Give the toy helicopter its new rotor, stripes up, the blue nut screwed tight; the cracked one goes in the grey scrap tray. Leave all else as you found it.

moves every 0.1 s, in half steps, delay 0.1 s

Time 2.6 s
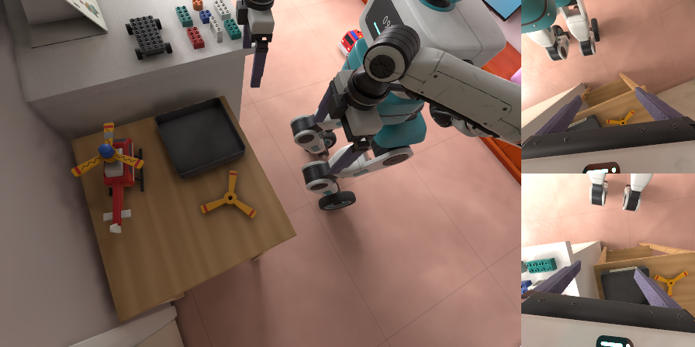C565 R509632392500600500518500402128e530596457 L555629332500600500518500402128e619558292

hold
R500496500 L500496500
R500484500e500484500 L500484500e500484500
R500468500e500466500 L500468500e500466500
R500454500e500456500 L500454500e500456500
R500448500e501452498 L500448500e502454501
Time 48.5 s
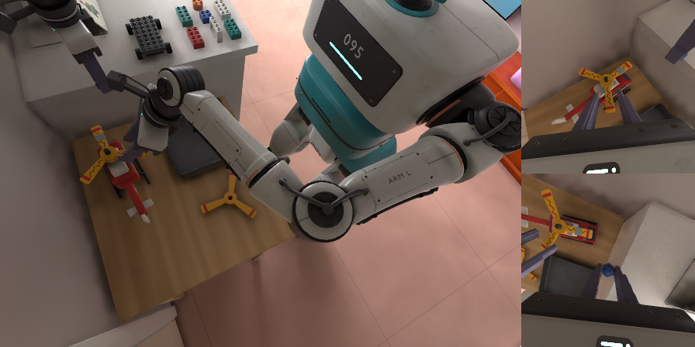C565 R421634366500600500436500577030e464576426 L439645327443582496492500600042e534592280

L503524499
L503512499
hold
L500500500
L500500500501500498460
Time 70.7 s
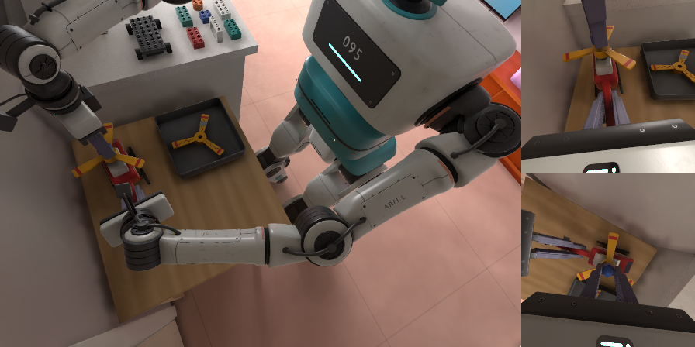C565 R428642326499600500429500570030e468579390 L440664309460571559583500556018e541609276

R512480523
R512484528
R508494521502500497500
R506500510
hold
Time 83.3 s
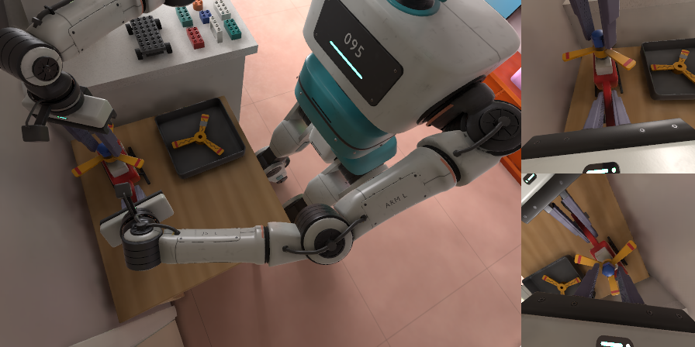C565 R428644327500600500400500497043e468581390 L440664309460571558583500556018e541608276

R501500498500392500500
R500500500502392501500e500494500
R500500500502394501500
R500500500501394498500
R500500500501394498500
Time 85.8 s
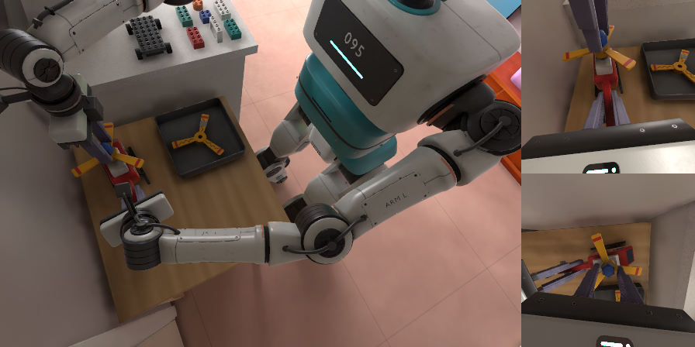C565 R428643326499600500463500593043e468580390 L440664309460571558583500556018e541608276

hold
R500500500500500500460
R500500500500500500460
R500500500500500500460
hold
R500500500500500500465
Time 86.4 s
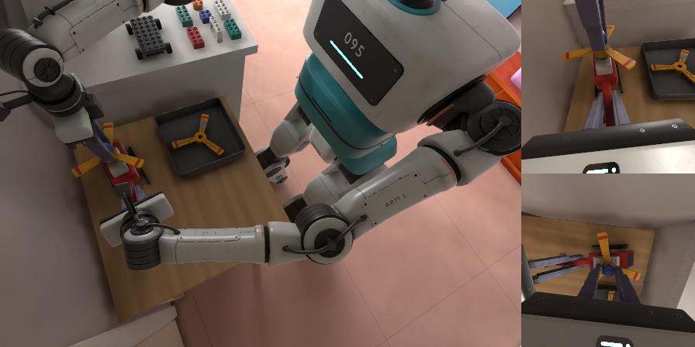C565 R428644326499600500459500591030e468580390 L440664309460571558583500556018e541608276

hold
R501500498500508500500
R501500498500546500500e499494497
R500500500500586500500
R500500500500604500500
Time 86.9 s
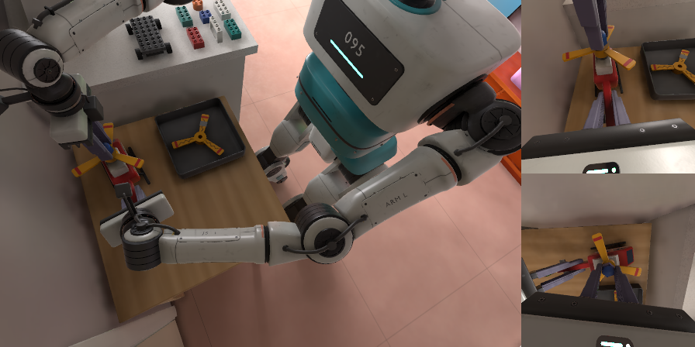C565 R428644326499600500492500600029e468579390 L440664309460571558583500556018e541607277

R500500500500608500500
R500500500500608500500e498498499
R500500500500606500500
R500500500500606500500
R500500500500608500500
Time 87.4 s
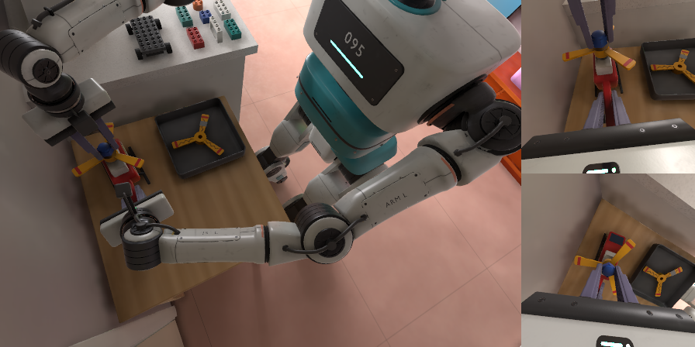C565 R428644326500600500581500558029e468580390 L440664309460571558583500556018e541608277

R500500500499608502500e499498502 Le501502498
R500500500499606502500
R500500500500606500500
R500500500500608500500
R502500501500608500500e499498502
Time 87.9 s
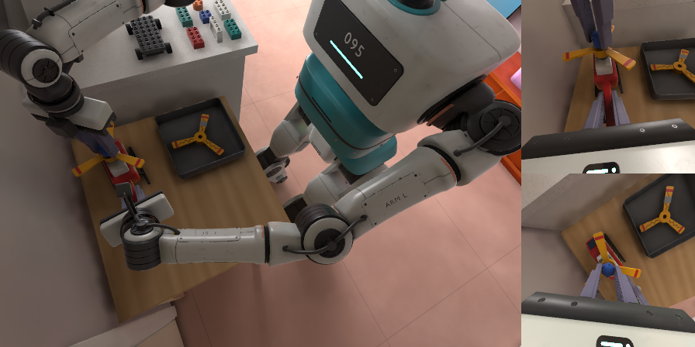C565 R428644326500600500592500460029e468580390 L440664309460571558583500556018e541608276

R502500501500606500500
R502500501500606500500
R502500501500608500500
R503500499500608500500e498496499
R501500498500606500500
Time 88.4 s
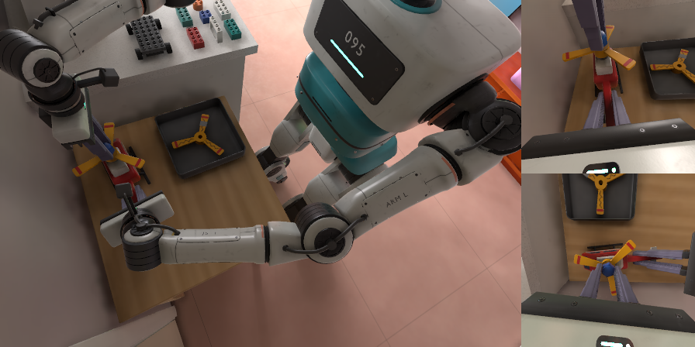C565 R428644326499600500513500401029e468580390 L440664309460571559583500556018e541608276

R501500498500606500500
R503500499500606500500
R503500499500606500500
R501500498500608500500e500498500 Le499500502
R501500498500608500500
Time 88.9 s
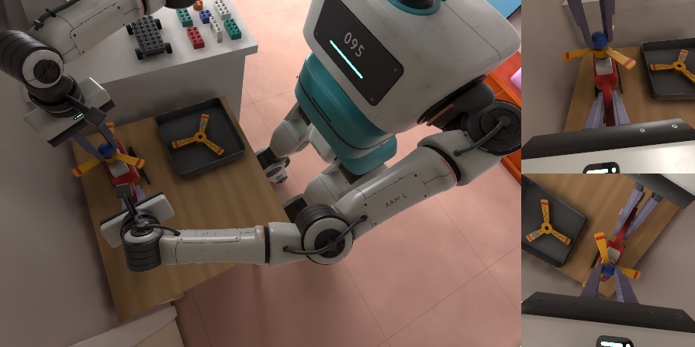C565 R428644326499600501422500437029e468581390 L440664308460571558583500556018e541608276

R501500498500606500500
R503500499499606502500
R501500498497600501514e497498505
R501500498498562499500
R501500498500522500500
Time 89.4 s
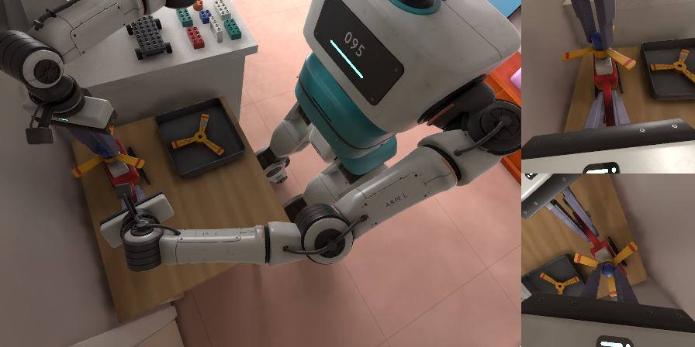C565 R428644326500600500402500520029e468581390 L440664308460571558583500556018e541608277

hold
hold
hold
hold
hold
R499500502500454500500
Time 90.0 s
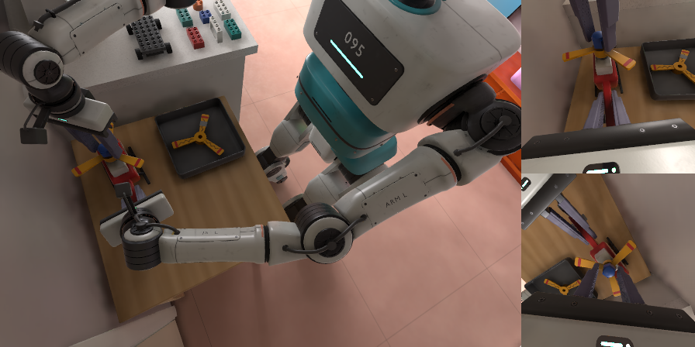C565 R428644326500600500402500522043e468581390 L440664309460571558583500556018e541608277

R499500502500410500500
R500500500500396500500
R501500498500396500500
R500500500501396498500e501492498
R500500500501396498500
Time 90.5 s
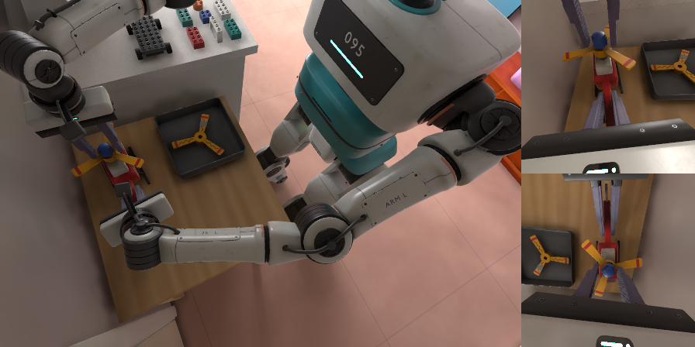C565 R428644326499600500419500442043e468581390 L440664309460571558583500556018e541608277

R500498500500396500500
R500500500500396500500
R500500500500396500500
R500500500500396500500e498496499
R499500502500396500500
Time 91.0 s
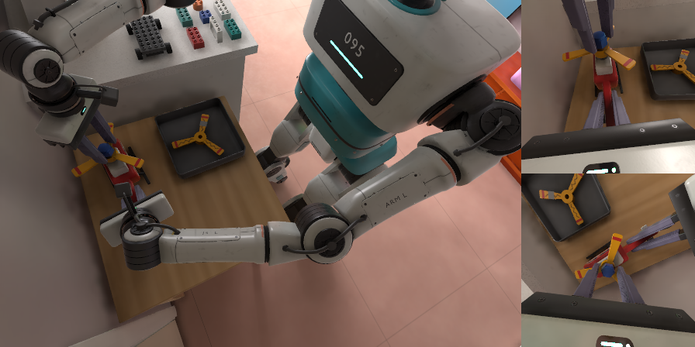C565 R428644326500600500505500400043e468581390 L440664309460571558583500556018e541608277

R499500502500396500500
R502502501503396499500
R500500500502396501500e502494497 Le501502498
R501500498500396500500
R500498500500396500500
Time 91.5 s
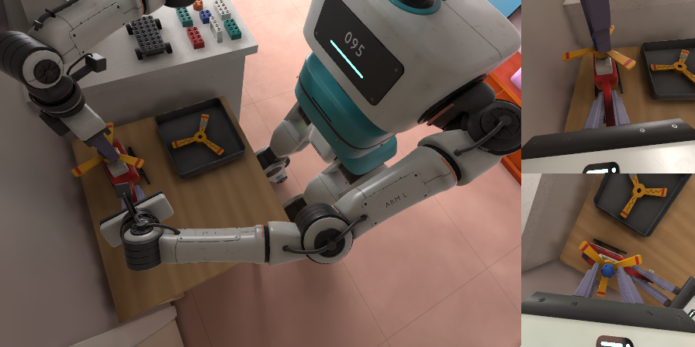C565 R428644326499600500587501451043e468580390 L440664309460571558583500556018e541608276

R500500500500394500500
R500500500500394500500
R499500502500396500500e501494498 Le501500498
R500500500500396500500
R500500500500396500500
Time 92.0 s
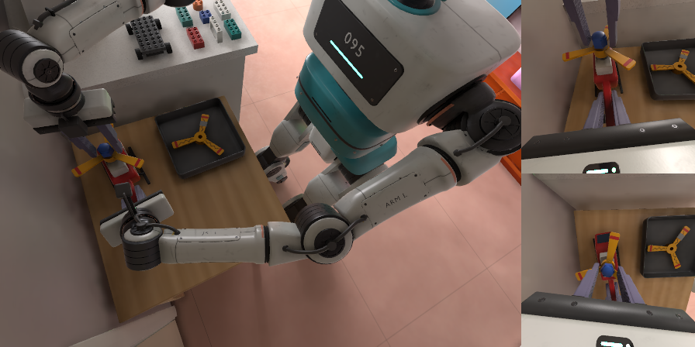C565 R428644327500600500588500547043e468580390 L440664309460571558583500556018e541608276

R500500500500396500500
R500500500500396500500
R500500500502396501500e500494500
R500500500500396500500
R500498500500402500500
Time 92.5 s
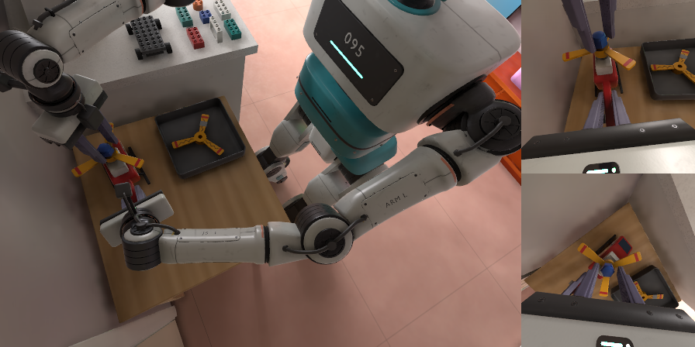C565 R428644327500600501508499600043e468580390 L440664309460571558583500556018e541607277

R500500500500440500500
hold
R500500500500498500500
R500500500500500500460
R500500500500500500460
R500500500500500500460
